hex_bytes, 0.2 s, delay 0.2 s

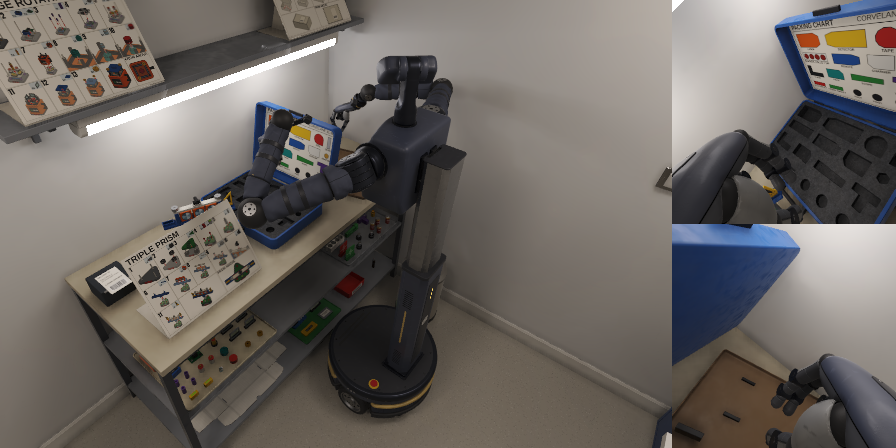R 34 922 1820, -14 99 -7, -88 -9 47, 19, tips 14 30 125, 24 64 126, 6 64 125, -10 40 66, -21 39 59. L -197 803 1335, 0 100 0, 52 -1 -86, 21, tips 15 -29 125, 24 -65 125, 7 -65 125, -10 -41 66, -21 -39 60. Base. Camera 1192, 1 64 77, 100 -2 0

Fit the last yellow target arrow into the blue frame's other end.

7667818A07F07AE807CD1800800800800800800800800800800800800800800800800800800800800800C68800800800800800800800800800800800800800800800800800800
